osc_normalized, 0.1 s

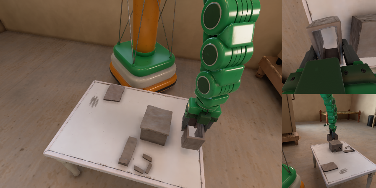R 721 -253 416, 1 0 -100, -68 -73 0, 64. Camera 867 -604 888, -58 40 -71, 53 84 5

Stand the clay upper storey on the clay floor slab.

[-0.067, -0.049, 0.092, 0.000, -0.002, -0.018, -0.24]
